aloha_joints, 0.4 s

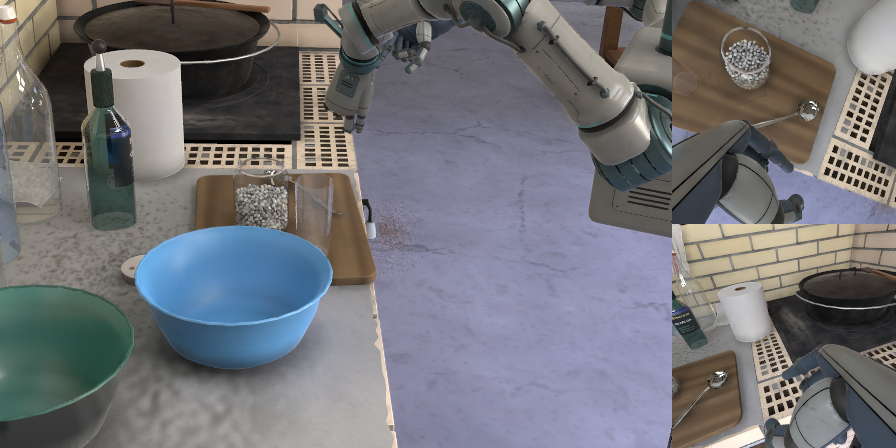R joints 138 78 44 106 -52 -49 55, 567 -251 199, 1 69 -73, 98 -14 -12, 19, tips 15 28 122, 21 95 122, 5 29 74, -8 26 66, -19 29 67. L joints 142 20 37 98 -18 -43 133, 577 -17 204, 16 -87 -47, -24 -49 84, 6, tips 15 -28 122, 21 -68 123, 5 -29 74, -12 -87 119, -27 -87 105. Torso joints 768. Camera -33 1489 792, 34 -82 -46, -92 -40 3
[2.479, 0.357, 0.641, 1.702, -0.309, -0.759, 2.320, 0.06, 0.015, -0.028, 0.122, 0.021, -0.068, 0.123, 0.005, -0.029, 0.074, -0.012, -0.087, 0.119, -0.027, -0.087, 0.105, 2.415, 1.365, 0.766, 1.845, -0.916, -0.850, 0.951, 0.21, 0.015, 0.028, 0.122, 0.021, 0.095, 0.122, 0.005, 0.029, 0.074, -0.008, 0.026, 0.066, -0.019, 0.029, 0.067, 0.768]

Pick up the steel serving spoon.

[2.483, 0.103, 0.608, 1.529, -0.375, -1.156, 2.390, 0.06, 0.015, -0.027, 0.121, 0.021, -0.067, 0.123, 0.005, -0.029, 0.074, -0.012, -0.087, 0.119, -0.027, -0.088, 0.105, 2.416, 1.366, 0.766, 1.845, -0.915, -0.851, 0.952, 0.20, 0.015, 0.028, 0.121, 0.021, 0.094, 0.122, 0.005, 0.029, 0.074, -0.009, 0.026, 0.069, -0.016, 0.029, 0.064, 0.767]
